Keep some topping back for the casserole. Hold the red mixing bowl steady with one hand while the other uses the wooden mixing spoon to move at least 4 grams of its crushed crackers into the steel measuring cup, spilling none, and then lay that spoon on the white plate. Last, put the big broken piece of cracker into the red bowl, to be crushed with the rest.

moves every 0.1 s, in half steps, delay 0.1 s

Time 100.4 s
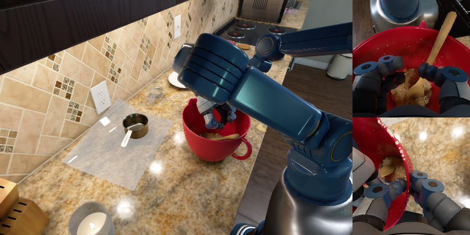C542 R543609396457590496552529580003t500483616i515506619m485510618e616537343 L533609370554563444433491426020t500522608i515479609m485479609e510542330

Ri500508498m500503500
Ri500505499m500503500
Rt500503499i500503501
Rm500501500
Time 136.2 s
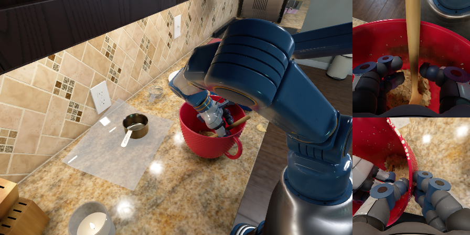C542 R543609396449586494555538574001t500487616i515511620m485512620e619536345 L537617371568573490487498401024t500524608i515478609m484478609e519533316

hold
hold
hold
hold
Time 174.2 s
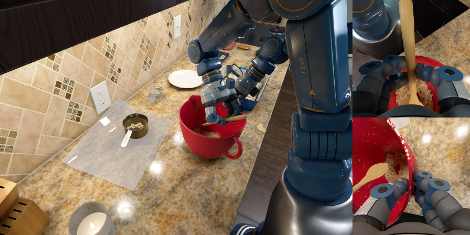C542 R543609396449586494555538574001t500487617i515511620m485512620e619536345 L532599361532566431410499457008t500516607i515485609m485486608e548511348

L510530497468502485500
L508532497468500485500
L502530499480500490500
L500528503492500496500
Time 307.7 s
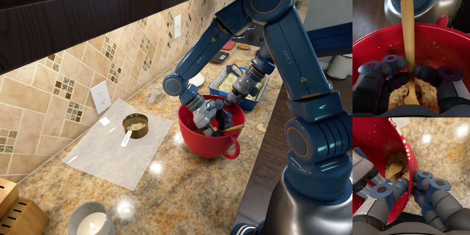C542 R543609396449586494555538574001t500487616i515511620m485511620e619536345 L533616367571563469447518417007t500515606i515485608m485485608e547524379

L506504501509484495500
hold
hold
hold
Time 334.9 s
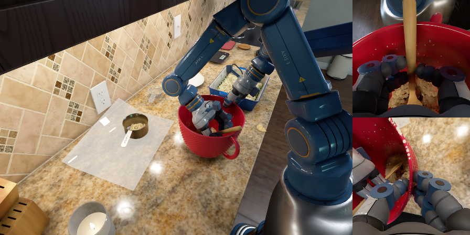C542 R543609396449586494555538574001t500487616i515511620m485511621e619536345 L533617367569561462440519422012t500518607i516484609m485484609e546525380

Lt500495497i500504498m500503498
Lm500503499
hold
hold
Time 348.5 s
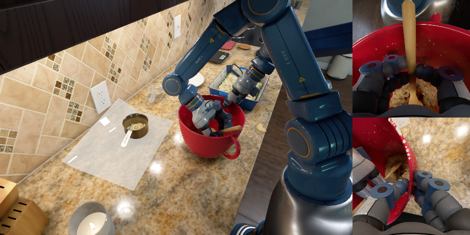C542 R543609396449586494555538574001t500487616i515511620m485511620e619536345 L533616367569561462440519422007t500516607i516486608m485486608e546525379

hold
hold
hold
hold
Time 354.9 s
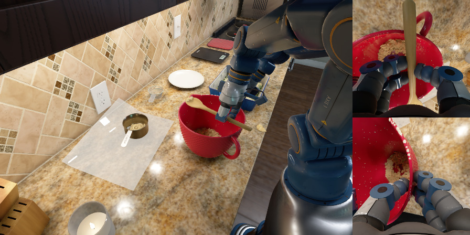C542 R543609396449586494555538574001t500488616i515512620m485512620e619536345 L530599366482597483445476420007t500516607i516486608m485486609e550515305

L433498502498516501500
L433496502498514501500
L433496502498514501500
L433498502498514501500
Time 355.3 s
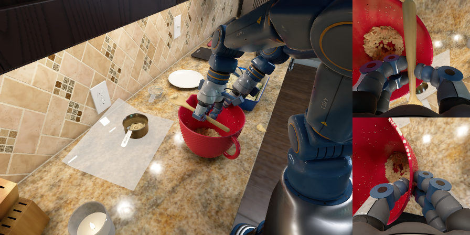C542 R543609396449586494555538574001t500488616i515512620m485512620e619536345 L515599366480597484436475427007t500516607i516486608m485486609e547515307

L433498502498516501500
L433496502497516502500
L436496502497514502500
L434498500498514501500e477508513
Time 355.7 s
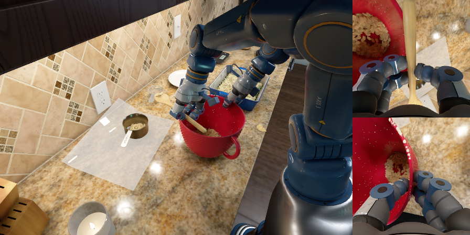C542 R543609396449586494555538574001t500488616i515512620m485512620e619536345 L500598366478596484428473435007t500516607i516486608m485486609e544515310

L433498502498514501500
L433500502498514501500
L438508502498514501500
L444518503497512502500
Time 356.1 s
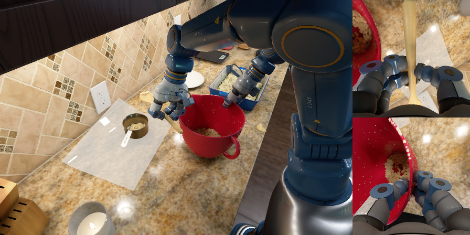C542 R543609396449586494555538574001t500488616i515512620m485512620e619536345 L485599367476596486422472444007t500516607i516486608m485486609e539517314

L457532503496508501500
L471544502494504499500
L484548502494502499500
L490550503496500501500
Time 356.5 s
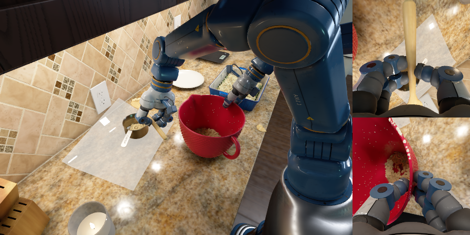C542 R543609396449586494555538574001t500488616i515512620m485512620e619536345 L477607367476596483419471449007t500516607i516486608m485486609e533519321

L492550503496500501500
L492548503494500499500
L492542503490500497500t500492494i499506497m500508495
L492532503485502497500
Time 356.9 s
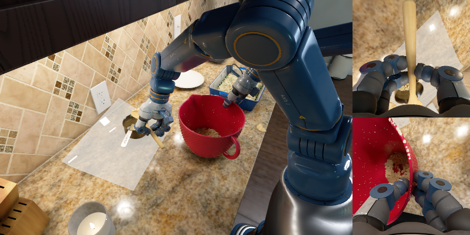C542 R543609396449586494555538574001t500488616i515512620m485512620e619536345 L475618368476595479419469451007t500516607i516486608m485486609e527523327

L492510506479502496500
L494488505474502492500
L495476506468502492500
L495474506465502491500
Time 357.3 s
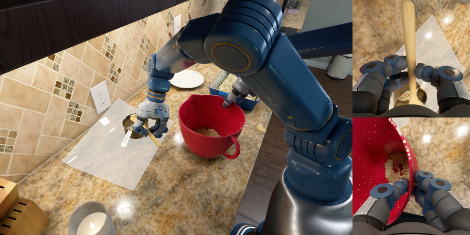C542 R543609396449586494555538574001t500488616i515512620m485512620e619536345 L473619369480591463416465458007t500516607i515486609m485487609e521528333

L495474509464504493500
L493476511464506495500
L493480511464512503500
L491484512466516509500
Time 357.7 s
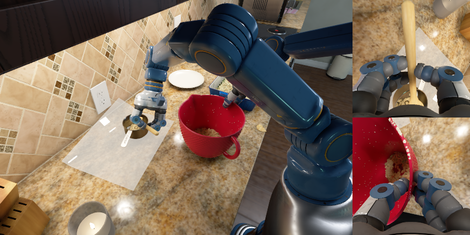C542 R543609396449586494555538574001t500488616i515512620m485512620e619536345 L472614371482578440413459472007t500516607i515486609m485487609e516535342

L491486512467518510500
L490486510469518509500
L490488510472516509500
L492488509473514508500
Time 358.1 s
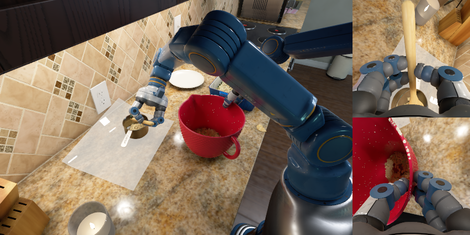C542 R543609396449586494555538574001t500488616i515512620m485512620e619536345 L469610374468560427415448495007t500516607i515486609m485487609e514539351

L493490508479512506500
L495492506484510505500
L498494504486506505500i500507495m500507495
L500496503490504503500
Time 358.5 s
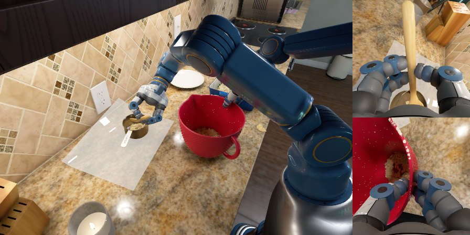C542 R543609396449586494555538574001t500488616i515512620m485512620e619536345 L468609375459547422417445510007t500516607i515486609m485487609e513542356

L498498501
hold
hold
hold
L503500498507496499500
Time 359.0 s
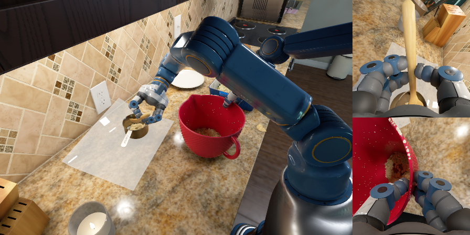C542 R543609396449586494555538574001t500488616i515512620m485512620e619536345 L468608375458544421418444513007t500516607i515486609m485487609e513543357

L506500495515492496500
L508500494522488493500
L509500493529486492500
L511500491531484491500
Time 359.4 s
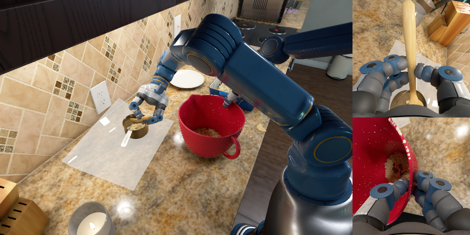C542 R543609396449586494555538574001t500488616i515512620m485512620e619536345 L469609375464553423416446503007t500516607i515486609m485487609e513541354

L513500490531482491500
L511500491531482491500
L511500491531484491500
L513498490532484493500
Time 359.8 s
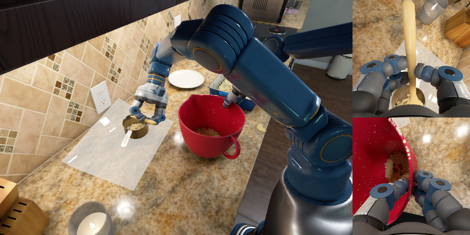C542 R543609396449586494555538574001t500488616i515512620m485512620e619536345 L471609373477572434414454480007t500516607i515486609m485487609e516535347

Ri501496499 L515498491532482493500
L522492493532482498500
L531484494531482504500
L539476495529482508500e566438481
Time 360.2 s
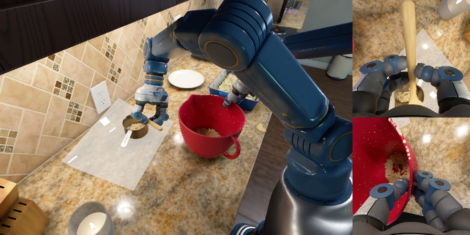C542 R543609396449586494555538574001t500488616i515511620m485512620e619536345 L475608371488587451416465459007t500516607i515486608m485487609e521529339

L543472497527482512500e579436491
L547472499524480512500e571450480
L547474499523478513500e552468457
L544474498521476511500e534482443
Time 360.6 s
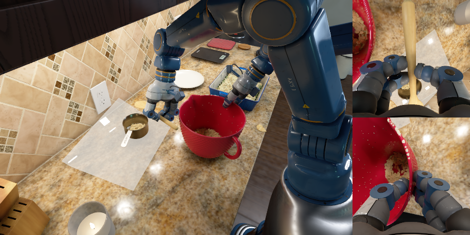C542 R543609396449586494555538574001t500487616i515511620m485512620e619536345 L484603370486594468426469441007t500516607i515486608m485487609e536516335

L546474500520472510500
L544478504516468505500
L541484506511466501500
L536490510509466498500
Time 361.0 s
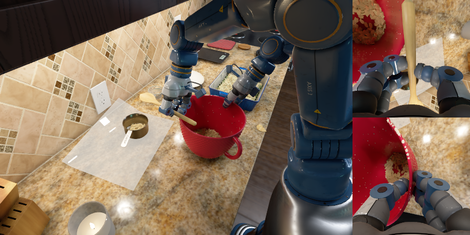C542 R543609396449586494555538574001t500487616i516511620m485512620e619536345 L494597370484597480443474422007t500516607i515487608m485487609e542513323

L531492511508464497500
L530494509506464495500
L529494508505464494500
L530494509505464494500
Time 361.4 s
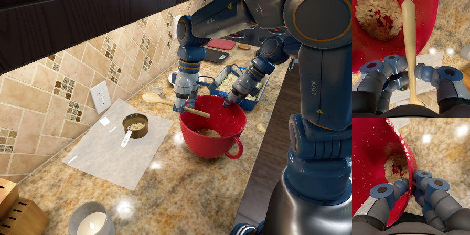C542 R543609396449586494555538574001t500487616i516511620m485512620e619536345 L502596373491598482466480408007t500516607i515486608m485487609e544512322

L530494509505464494500
L530494509505464494500
L530496509506464495500
L529496511506464495500
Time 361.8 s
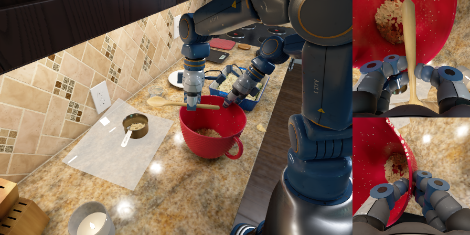C542 R543609396449586494555538574001t500487616i516511620m485512620e619536345 L508594375501599485491485402007t500516607i515487608m485487609e546511322

L527494509505466494500
L524496512505466494500
L523498513504464495500
L518498514502464493500
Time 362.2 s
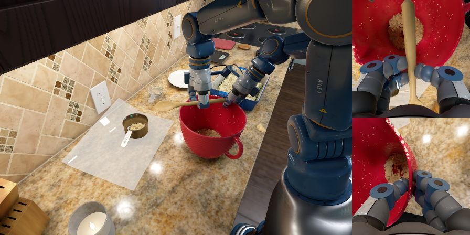C542 R543609396449586494555538574001t500487616i516511620m485512620e619536345 L514594377508599490518489402007t500516607i515487608m485487609e548511321

L514498515504464492500
L509500518504464492500
L508500519504466492500
L508502519502466493500
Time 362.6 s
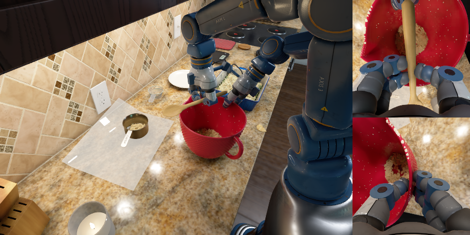C542 R543609396449586494555538574001t500487616i516511620m485512620e619536345 L517593380516599496543489411007t500516607i515487608m485487609e549510323

L508502517502464493500
L506500518504464492500
L506500518504464492500
Ri500496498 L506502518501464492500
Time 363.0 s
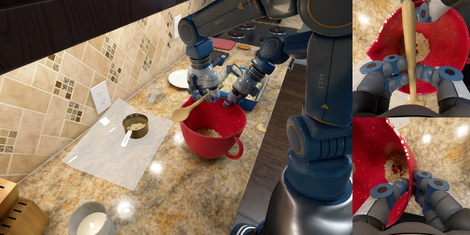C542 R543609396449586494555538574001t500487616i516511620m485512620e619536345 L519594384522598503565488425007t500516607i515487608m485487609e549509326

L508502519501464492500
L508500519504466492500
L508502517504466492500
L508506514510468490500
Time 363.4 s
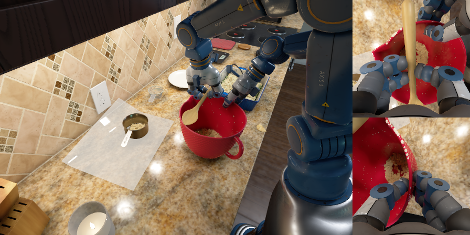C542 R543609396449586494555538574001t500487616i515510620m485512620e619536345 L520594389526596511582484445007t500516607i515487608m485487609e550509328

L510512513517474486500
L509516508526484485500e484510469
L510520503532492485500e475516458
L511524501533496484500e470522455
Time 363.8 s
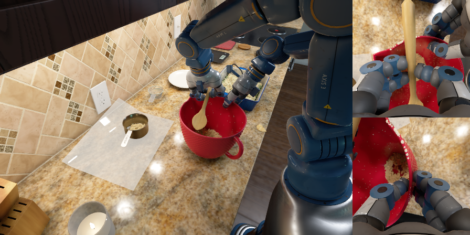C542 R543609396449586494555538574001t500487616i515510620m485512620e619536345 L522597391532591528590481460007t500516607i515487608m485487609e549510324

L511524501533498484500e463528453
L508522501533498487500e458536446
L507522499533498487500
L510522500532498485500
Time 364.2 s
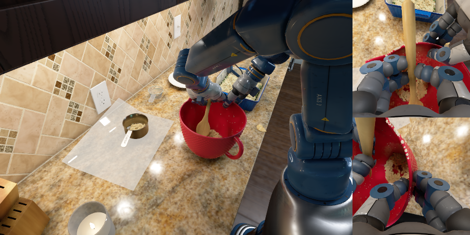C542 R543609396449586494555538574001t500487616i515510620m485512620e619536345 L525602392540576551589481457007t500516607i515487608m485487609e541516314

L510522500530498487500
L507518499525498490500
L506512501519498492500
L503506500
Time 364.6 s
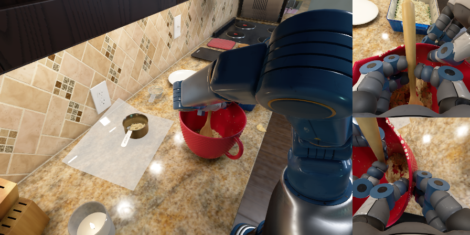C542 R543609396449586494555538574001t500487616i515510620m485512620e619536345 L526607392546559567587483455007t500516607i515487608m485487609e530529301

L503502500502500499500
hold
hold
L503502498507500499500
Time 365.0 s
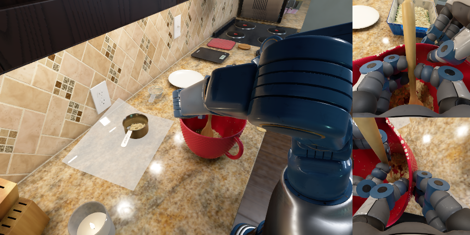C542 R543609396449586494555538574001t500487616i515510620m485512620e619536345 L527608392547555569587483454007t500516607i515487608m485487609e528532298

L508506497513498497500
L509506498515498496500
L507506502513500497500
L504506505510500497500
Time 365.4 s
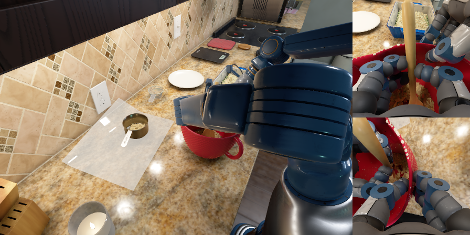C542 R543609396449586494555538574001t500487616i515510620m485512620e619536345 L528609391547548574587485454007t500516607i515487608m485487609e526538293

L502506503508500497500
L503506500509500498500
L503508500
L500512497490500503500
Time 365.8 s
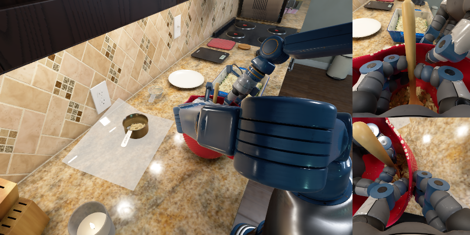C542 R543609396449586494555538574001t500487616i515510620m485512620e619536345 L529611392548542577587487452007t500516607i515487608m485487609e524544290

L498518494475500507500
L497520490469500509500
L495520484471500508500
L493518478475500507500
